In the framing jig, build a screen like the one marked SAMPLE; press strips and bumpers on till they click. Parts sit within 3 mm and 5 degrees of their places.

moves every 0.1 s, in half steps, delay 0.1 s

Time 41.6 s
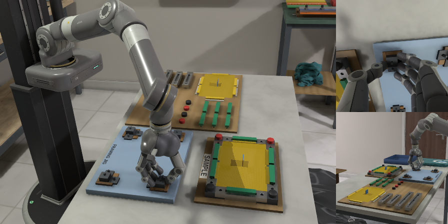C530 R485682472496600502406496533026t500475676i530521677m500525678r470517676e452582558

R500498500t500497500i500503500m500503500r500503500
R500490500t500496500i500504500m500504500r500505500
R500482500t500495500i500505500m500505500r500508501
R500472500i500505500m500502499r500508501
R500464503500498500500t500498500i500503500m500500499r500506501
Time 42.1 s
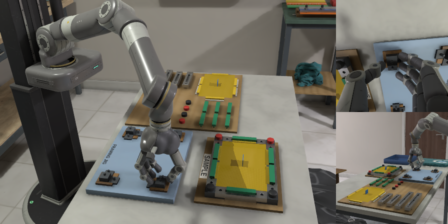C530 R485679472496600502406496533036t500470676i530526677m500530679r470523677e452581558

R500456516500490500500m500499500
R497452532500480500500r500502501
R495454550500468500500i500500501
R494460567502456501500
R494470586500446503500
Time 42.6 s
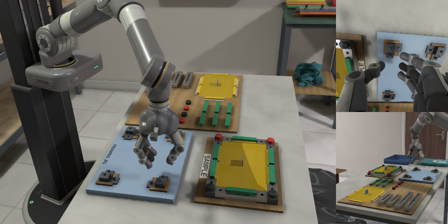C530 R485667481496600500401496514037t500469676i530529678m500529678r470528678e451569565

R493478600500440503500
R490486616502438501500
R490492623502436501500
R489498628502436501500
R490500629500436503500
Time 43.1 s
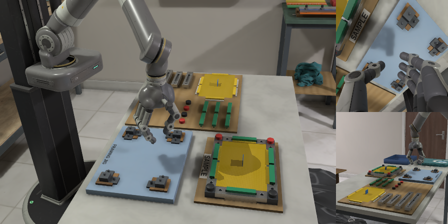C530 R482663511496600498410496456036t500469676i530528678m500529678r470528678e443547585

R490500629502436501500
R490498626502436501500
R490500626502436501500
R491500627502436501500
R490500626502438501500
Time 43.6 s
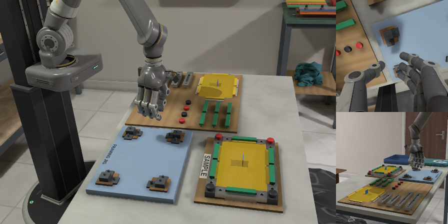C530 R479663547498600495453495412036t500469676i530528678m500529678r470528678e428532602

R488500625502438501500
R490500626502436501500
R491500627502436501500
R490500626502436501500
R488500625502436501500
